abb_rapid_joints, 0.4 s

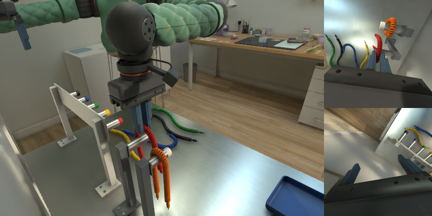R joints 83 44 -65 100 -92 110 -126, 797 -239 366, 0 0 -100, 0 100 0, 110. L joints 84 23 -77 55 79 -95 -105, 1039 190 219, 0 0 -100, 70 -72 0, 11. Torso joints 699. Camera 1420 258 479, -87 -5 -49, -2 100 -6
T_ROB_R: MoveAbsJ [82.9,44.5,-65.4,100.3,-92.2,109.9,-125.7], vmax, fine, tool0;
T_ROB_R: g_MoveTo 110.0;
T_ROB_L: MoveAbsJ [83.8,22.8,-77.3,55.2,79.1,-94.7,-104.5], vmax, fine, tool0;
T_ROB_L: g_MoveTo 11.5;
Set_torso [699.0];

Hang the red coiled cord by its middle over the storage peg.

T_ROB_R: MoveAbsJ [82.9,44.4,-65.4,100.3,-92.2,110.0,-125.6], vmax, fine, tool0;
T_ROB_L: MoveAbsJ [83.7,19.9,-77.4,50.5,78.3,-93.6,-106.4], vmax, fine, tool0;
T_ROB_L: g_MoveTo 0.2;
